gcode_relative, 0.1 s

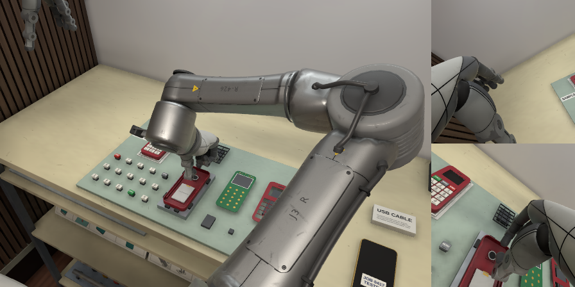R 562 -83 53, 0 0 -100, 98 -18 0, 4, tips 17 36 122, 18 65 124, 7 47 77, -11 44 71. L 595 263 323, 0 0 -100, -100 0 0, 104, tips 9 10 133, 25 -112 135, 7 -113 135, -11 -113 131. Camera 25 -299 628, 73 23 -65, 32 -95 2

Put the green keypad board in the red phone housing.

T1 G91 G1 X-1.2 Y-1.9 Z-0.1 A0.0 B0.0 C-1.5 S3.4
T1 M100 (middle) -0.2 -0.1 1.5
